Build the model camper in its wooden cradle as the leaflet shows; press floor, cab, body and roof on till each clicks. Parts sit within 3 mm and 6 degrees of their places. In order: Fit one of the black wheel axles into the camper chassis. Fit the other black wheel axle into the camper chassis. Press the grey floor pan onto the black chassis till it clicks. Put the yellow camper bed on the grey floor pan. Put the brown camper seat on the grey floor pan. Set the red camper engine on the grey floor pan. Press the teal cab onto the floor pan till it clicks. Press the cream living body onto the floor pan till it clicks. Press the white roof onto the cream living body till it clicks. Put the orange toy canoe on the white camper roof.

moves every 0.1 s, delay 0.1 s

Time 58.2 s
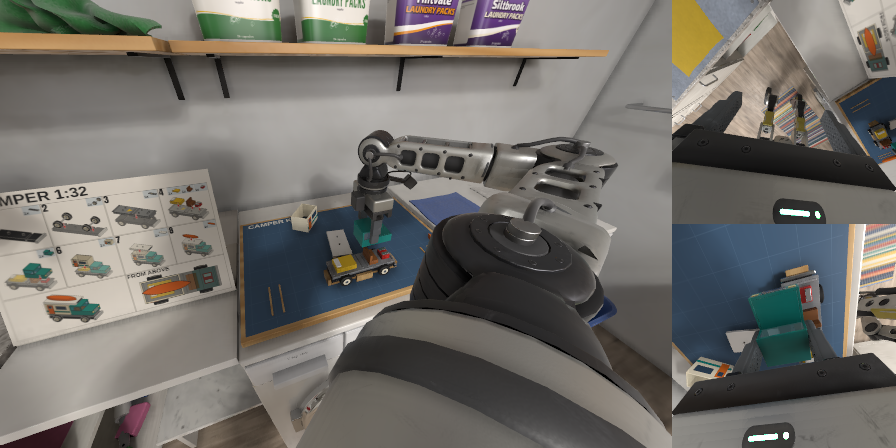C536 R521591363500600500533500406055e583535327 L398534263500600500553500585110e411487192 E442536

hold
R501500498
R505500487
R508500478
R507501480
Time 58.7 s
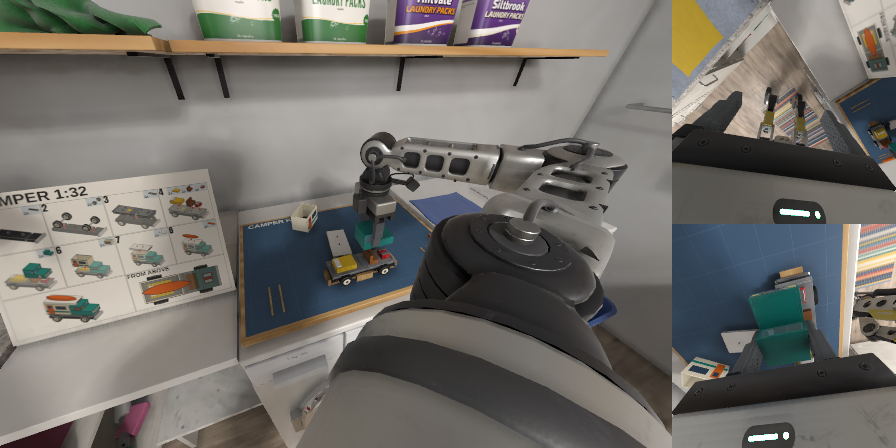C536 R523591358500600501533500406055e586535323 L398534263500600500553500585110e411487192 E442536

R504504488
R502515495
R501525499
R500521500
R499512500
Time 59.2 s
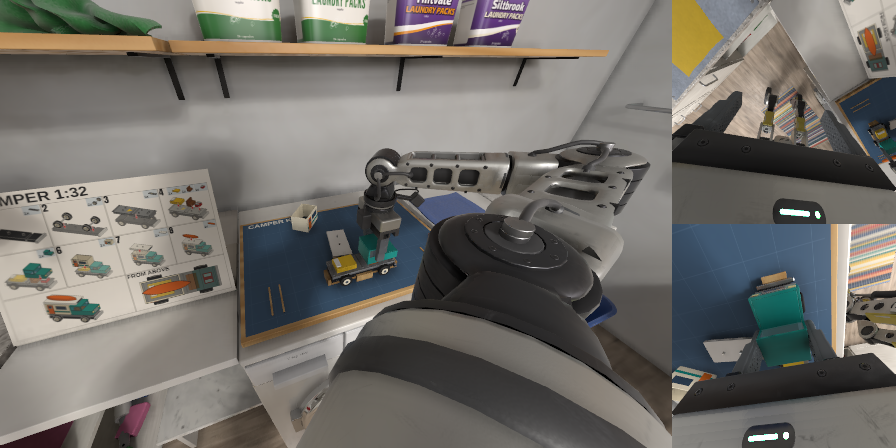C536 R524599355500600500533500406055e587534322 L398534263500600500553500585110e411487192 E442536

R500505500
hold
hold
R500505500e499503502
R500509500e499503502
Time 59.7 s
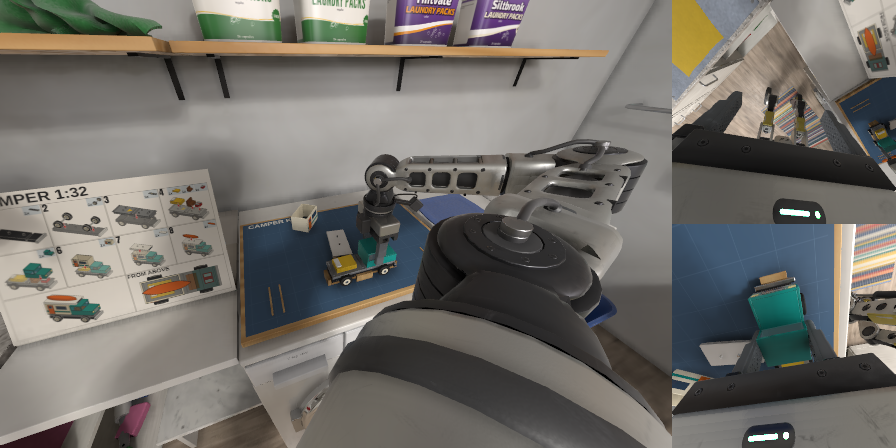C536 R524600355500600500533500406055e587534322 L398534263500600500553500585110e411487192 E442536

R500512500e499501502
R500515500e499500503
R500515500e498500503
Re499501502
R500510500
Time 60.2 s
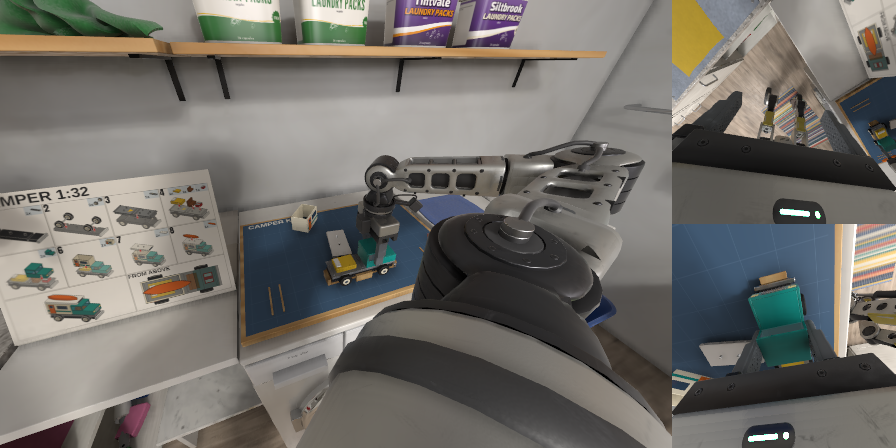C536 R524600356499600500533500406055e587534323 L398534263500600500553500585110e411487193 E442536

R500504500
R500500500
R500496500
R500495500
hold
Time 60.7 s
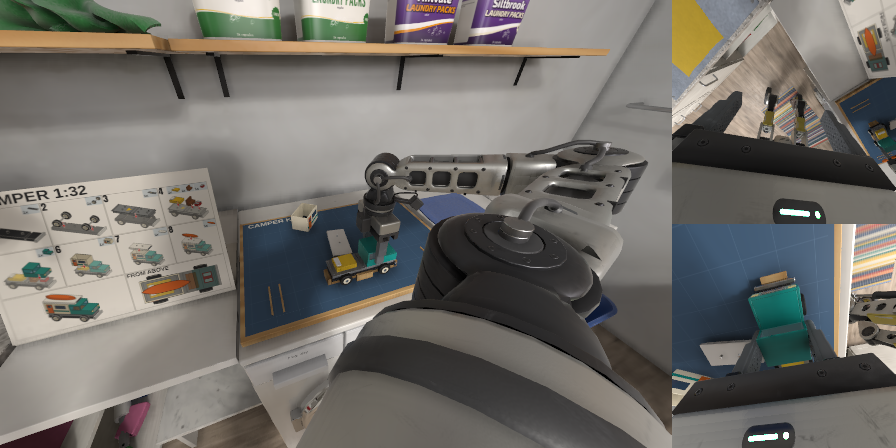C536 R524599355500600500533500406055e587534322 L398534263500600500553500585110e411487192 E442536

hold
hold
R500501500
R500503500
R500503500
R500501500500500500513
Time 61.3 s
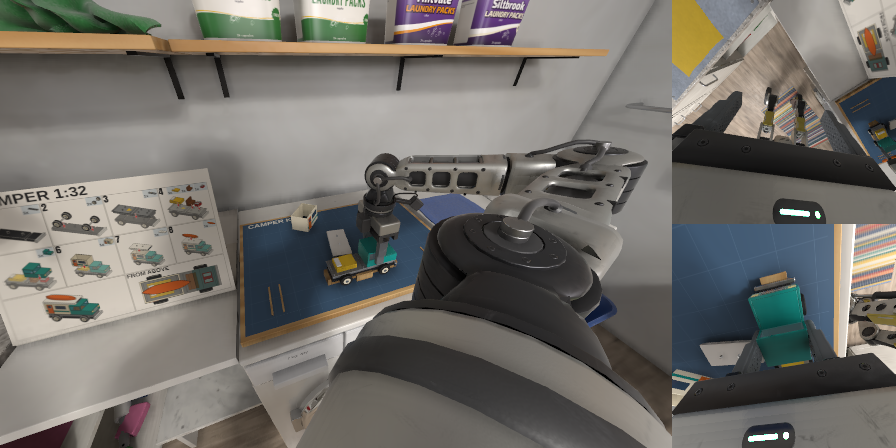C536 R524600355500600500533500406055e587534322 L398534263500600500553500585110e411487192 E442536

hold
hold
hold
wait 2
R500483500500500500506
R499465501e501503498
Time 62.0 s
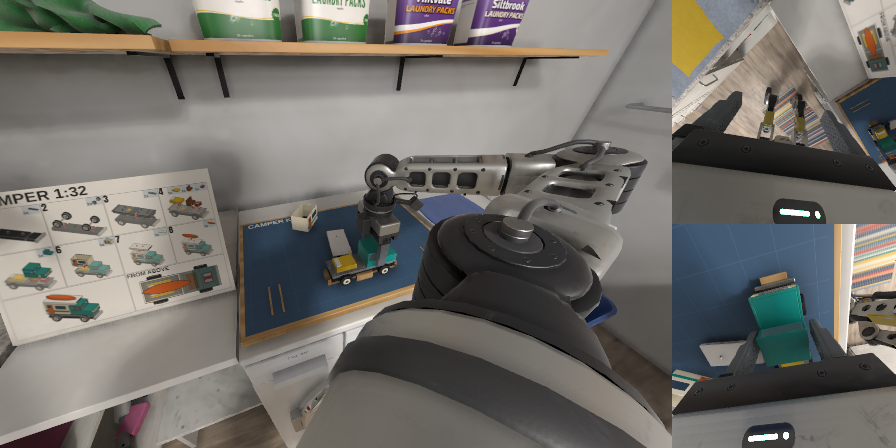C536 R524594355500600500533500406074e587534322 L398534263500600500553500585110e411487192 E442536

R497451503500498500500e498505503
R492448508500496500500e490501513
R479464521499489500500e477498527
R466485535499482499500e464497537
R459503542500478499500
